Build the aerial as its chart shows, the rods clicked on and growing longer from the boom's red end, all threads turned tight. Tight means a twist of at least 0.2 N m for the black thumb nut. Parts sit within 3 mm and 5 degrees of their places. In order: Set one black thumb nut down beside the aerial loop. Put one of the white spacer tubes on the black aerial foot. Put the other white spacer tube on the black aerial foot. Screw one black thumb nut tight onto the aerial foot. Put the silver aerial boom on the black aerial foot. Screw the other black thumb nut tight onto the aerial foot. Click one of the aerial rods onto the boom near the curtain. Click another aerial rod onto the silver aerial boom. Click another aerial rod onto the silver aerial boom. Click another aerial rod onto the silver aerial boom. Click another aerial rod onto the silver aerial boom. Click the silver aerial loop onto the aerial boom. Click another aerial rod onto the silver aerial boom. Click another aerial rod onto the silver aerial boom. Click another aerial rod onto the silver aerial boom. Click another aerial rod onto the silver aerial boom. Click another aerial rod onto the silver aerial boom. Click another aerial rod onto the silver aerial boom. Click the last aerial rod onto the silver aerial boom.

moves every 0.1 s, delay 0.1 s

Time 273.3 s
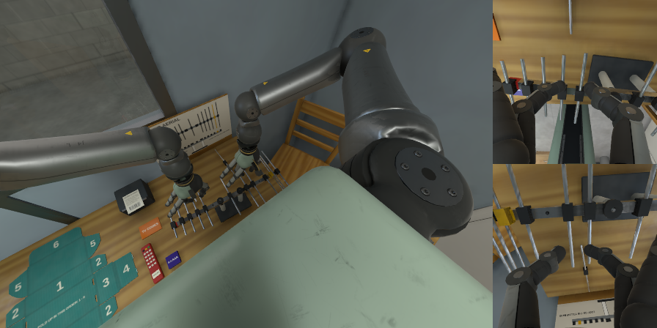C557 R500647338498600499415498448023t500479645i523599632m500520647r477603629e565545355 L450648311497600498585503552023t500521645i523402633m500480647r477397629e400544272

R469508539500497501500i500503498e472499505 L468516534500495501500
R469509539500497501500 L468520532500495501500
R470512537500497501500i500504496 L473527527500496501500
R471516536500497501500i500502498 L479533521500497500500
R475525531500497501500 L489533512501498500500
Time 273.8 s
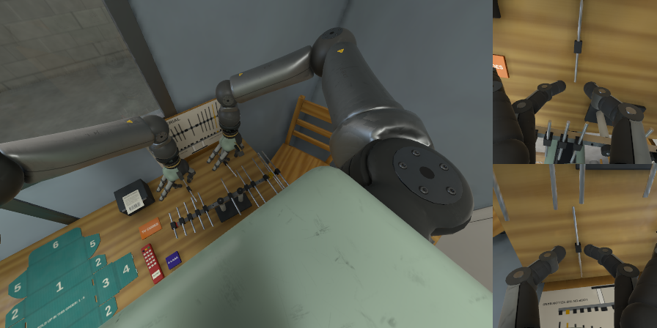C558 R483653360497600497418496443023t500479645i523601630m500520647r477603629e550546357 L433658329496600496580505560023t500521645i523402633m500480647r477397629e405550275

R481532524 L495527504
R489532514501499501500 L499515499
R496526504 L500504498
R501515499e492508499
hold
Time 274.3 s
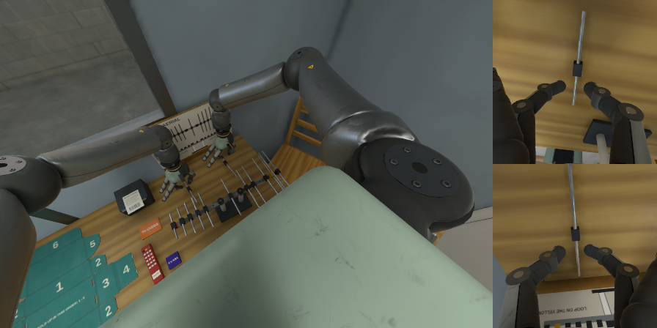C558 R474669371496600497420495440023t500479645i523602629m500520647r477603629e538556356 L430669333496600497579505561023t500521645i523402633m500480647r477397629e409558276

hold
L500499498
hold
R499500499 L500501499
R496507500 L498512500500501500500
R493515500 L497523500
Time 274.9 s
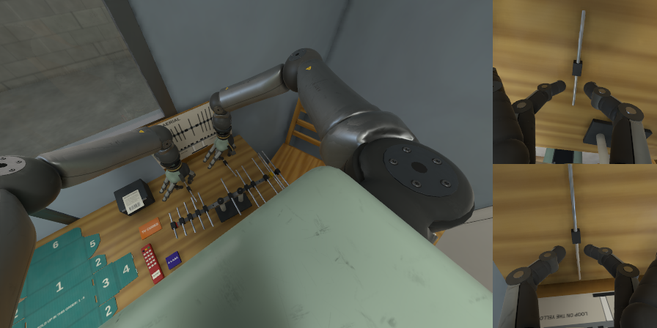C558 R474669371496600497420495440023t500479645i523602629m500520647r477603629e537555356 L430669333496600497579505561023t500521645i523402633m500480647r477397629e409558276

R494519500 L498524500
R496519499 L499518499
R499516498 L500509498
R501511498
R501505499
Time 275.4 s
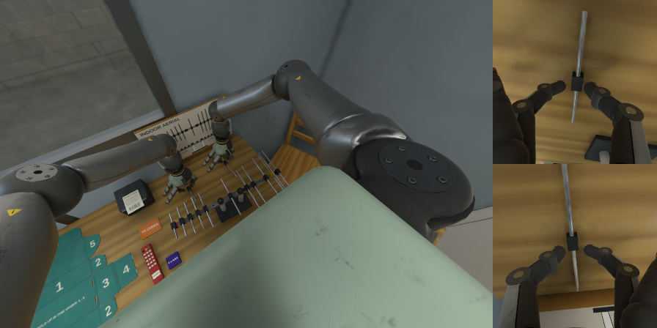C558 R472679371496600497420495440023t500479645i523602629m500520647r477603629e532562355 L429679333496600496579505561023t500521645i523402633m500480647r477397629e413565277

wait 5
R500498498
hold
hold
hold
Rt500504500m500496500 Lt500496500m500504500
R500499498t500506500m500495500 Lt500494500m500505500
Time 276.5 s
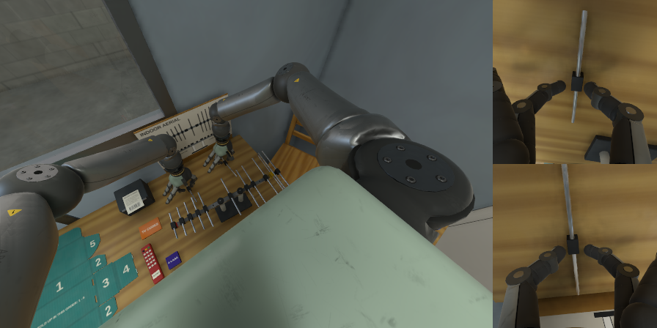C558 R472680371496600497420495440023t500479645i523602629m500520647r477603629e532563355 L429679333496600497579505561023t500521645i523402633m500480647r477397629e413565277

Rm500495500 Lm500505500
Rt500506500m500495500 Lt500494500m500505500
Rt500506500m500495500 Lt500494500m500505500
Rt500506500m500495500 Lt500494500m500505500
Rt500506500m500495500 Lt500494500m500505500
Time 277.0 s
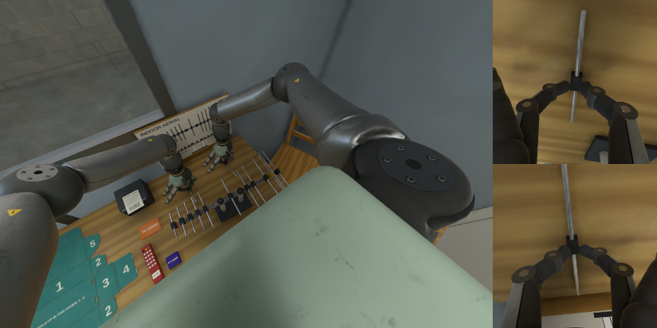C558 R472680371496600497420495440009t500486645i523602629m500513647r477603629e532563355 L429679333496600497579505561009t500514645i523402633m500487647r477397629e413565277

Rt500506500m500495500 Lt500494500m500505500
Rt500505500m500494500 Lm500506500
Rt500504498m500493497r500499501 Lt500496498m500506497
Rt500510495i500495504m500483491r500496503 Lt500490495i500498498m500516492r500502502
Rt500515491i500494505m500475485r500494505 Lt500484491i500501501m500525485r500506505
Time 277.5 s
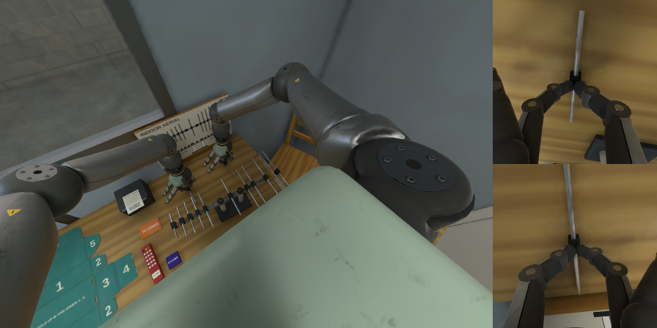C558 R472680371496600497420495440000t500492645i523602629m500508648r477603629e532563355 L429679334496600497579505561000t500507645i523402633m500491648r477397629e413565277

Rt500517490i500494505m500473483r500494505 Lt500482490i500504503m500528483r500508506
Ri500494505r500494505 Li500505504r500507505
R500495499i500494505r500494505 L500495498i500505504r500506505
R500486499i500493505r500493505 L500487498i500505504r500507504
R500473499i500493504r500493505 L500474499r500507504
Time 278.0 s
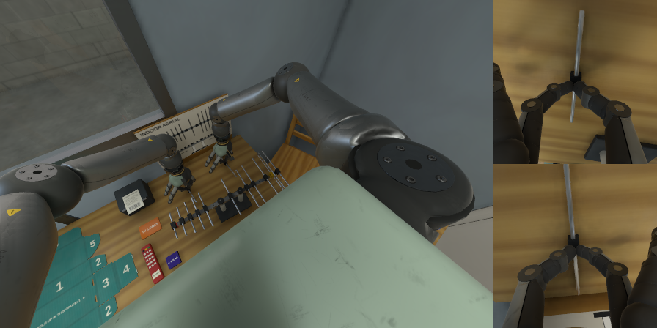C558 R472679371496600497420495440000t500492645i523593637m500508647r477594637e533561355 L429678333496600497579505560000t500507645i523408638m500491647r477407637e412564277

R500460498 L500461499r500504503
R501450496i500495503r500496502e510472504 L500452497
R503446494i500493504r500499501e512469503 L503448495
R509449489r500499501e517470502 L509450491500501500500e492466496
R518454482r500498501 L519455484
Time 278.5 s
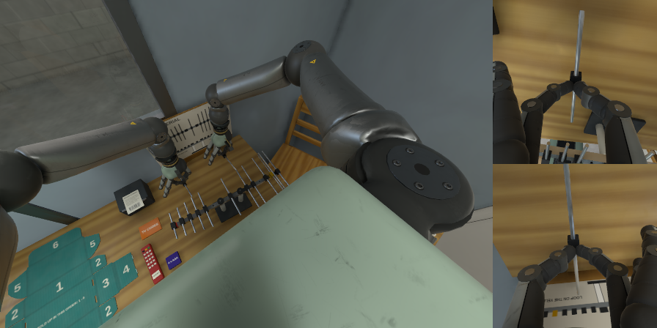C558 R473658371496600498420495440000t500492645i523585642m500508647r477587641e539549357 L429658333496600497579505561000t500507645i523412641m500491647r477412641e406551275

R527464474500501499500r500500499 L528465477500502500500
R534477467500503499500 L536480470500504499500
R537488463500504498500 L539491467501504498500
R538495462500503498500e530499495 L541499465501504498500
R538499462501503498500e529501494 L540504465501505498500
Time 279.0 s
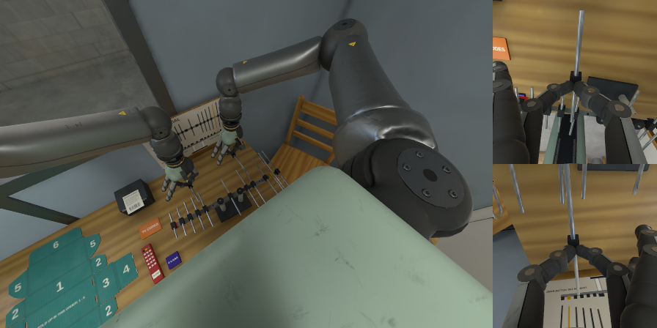C558 R487643357497600498418496443000t500492645i523581644m500508647r477583644e557542356 L445643321497600498582503557000t500507645i523412641m500491647r477411640e402541273

R539501461501503498500e532503494 L540506466501505498500
R539503461500503498500e528505493 L535507471501504498500
R539506462500503498500e527504493 L527509477
R532510469500503499500 L516508485500501499500
R521514479
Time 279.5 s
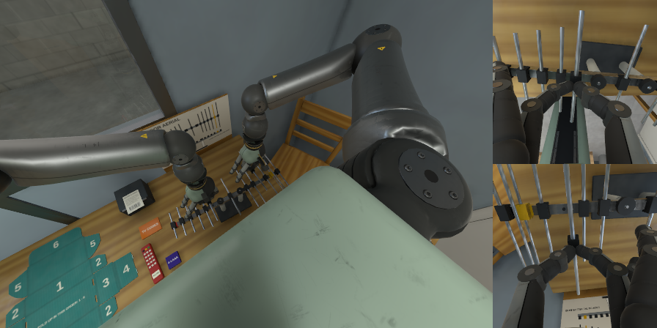C558 R509644337500600500415500448000t500492645i523581644m500508647r477583644e574544352 L464648305499600500586500551000t500507645i523412641m500491647r477411640e405545275

R511514488 L500501498
R503507494500500499500
hold
hold
hold
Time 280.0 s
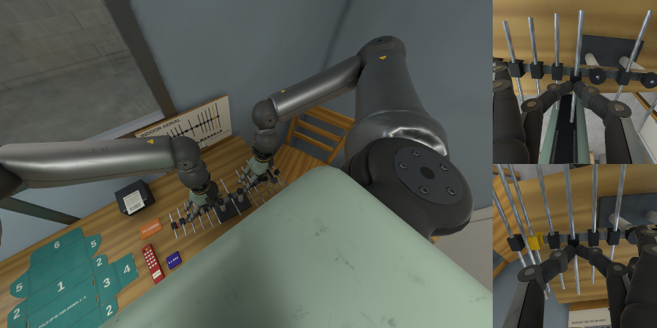C558 R515650331500600500414500449000t500492645i523581644m500508647r477583644e577547351 L466649303500600500587500550000t500507645i523412641m500491647r477411640e406547276

R501502500499500501500 L501503500499500501500
R501505501499500502500 L501506502498501503500
R501507501499501502500 L501508501
R501507500499501502500 L501508501
R500505498 L500507499500500501500
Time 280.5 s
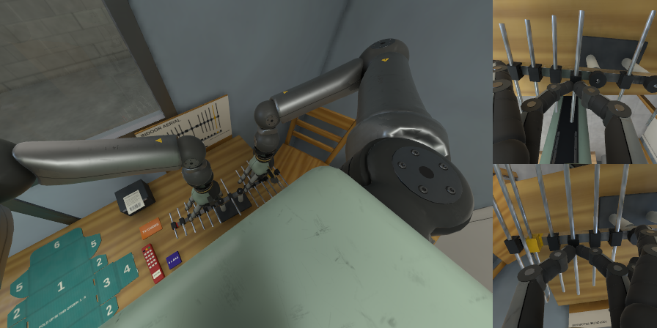C558 R515653332498600498413497450000t500492645i523581644m500508647r477583644e580549350 L466652304497600498587503549000t500507645i523412641m500491647r477411640e409548278

R499504498 L499504498
R499503498 L500503498
R500504499 L500504499
R500506499 L500507498
R500509499 L500510498
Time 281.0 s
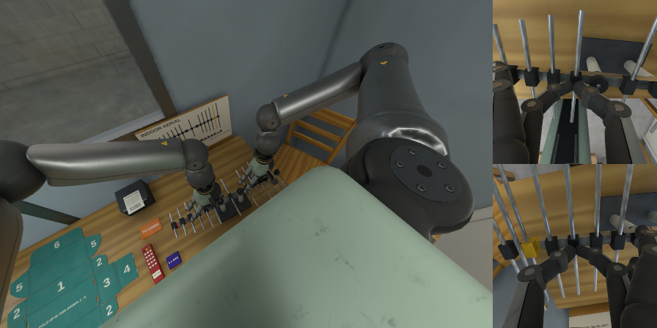C557 R515655332497600498414496450000t500492645i523581644m500508647r477583644e580550350 L466655305496600498587504549000t500507645i523412641m500491647r477411640e410550279

R500513499 L500513498
R501515499 L499516498
R501516500 L499517498
hold
hold
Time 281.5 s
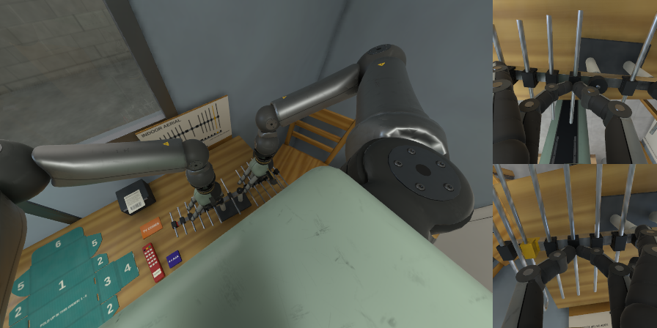C557 R514656334497600499414497450000t500492643i523581644m500509646r477583644e579551352 L466656307496600499587504549000t500506644i523412641m500490646r477411640e410551281

R500514499
R500510499499500500500 L498511498
R501504499 L498506498
R500500499 L498501498
R500496499 L498497498
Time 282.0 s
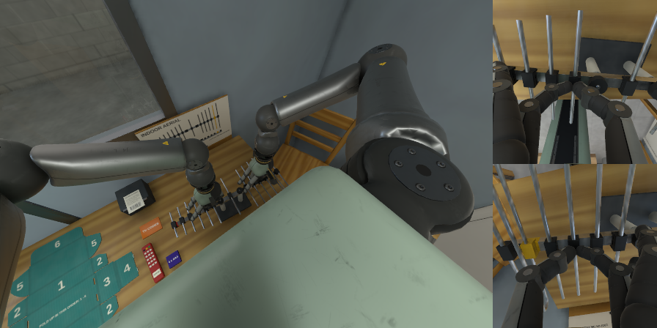C557 R514655332497600498414496450000t500493643i523581644m500509646r477583644e580551351 L466655306496600498587504549000t500506644i523412641m500490646r477411640e410550279

R500495499 L499497498
L499497498
hold
hold
hold
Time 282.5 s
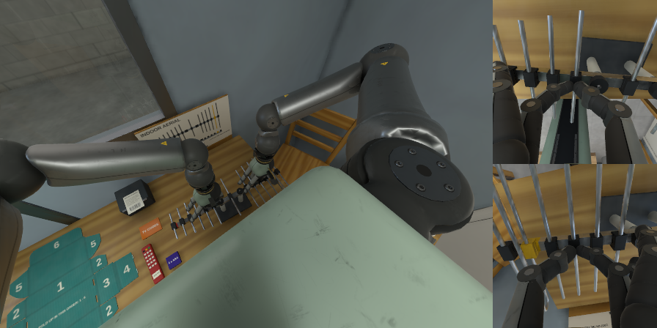C558 R515655331497600498414496450000t500493644i523581644m500509647r477583644e581550349 L466654304497600498587504549000t500507644i523412641m500491647r477411640e410549278

hold
R501498499t500514493i500501499m500475486r500507496 L500498498t500485492i500497498m500525486r500499499
Rt500503497i500510494m500488493r500512492 Lt500496496i500496497m500512493r500496497
Rt500491500i500517489m500504499r500517488 Lt500509500i500491493m500495499r500488491
R500495498t500486501i500517489m500510500r500514489 L500496498t500513500m500489500
R500494498i500513491m500513502 L500494499t500514501i500491493m500487501
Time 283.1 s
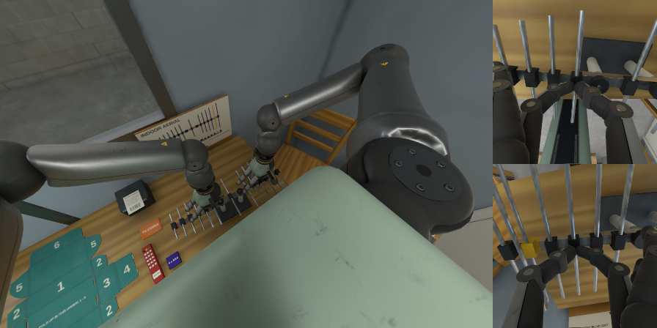C558 R515654331497600498414496450001t500490643i523592637m500509645r477595636e581550349 L466654304496600498587504549002t500511644i523409639m500491645r477407637e410549278

R500492499i500507494m500508501r500507494 L500492498t500509501i500494495m500492501
R502484501i500503497r500504496 L503483494i500494496r500496496
R506476503i500503497r500504496 L508474488t500501500r500497497e501478500
R512468507r500502498e520486490 L514467480r500497497e507464501
R517463510 L519463474i500494494r500496496e512456501
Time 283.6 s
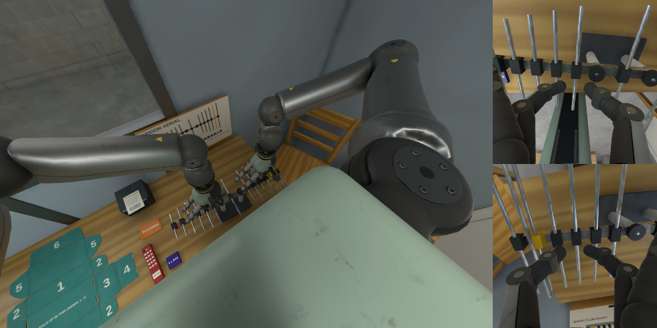C558 R516647332497600498414496450022t500479645i523599632m500519646r477601630e585547348 L468647302497600498587504550023t500521645i523404635m500481646r477400632e410543278

R519461512 L521462471e513461500
R519465511 L520466470e509475499
R514475510 L516476476e505485499
R510486508 L511486483i500499500
R505493505 L505494490
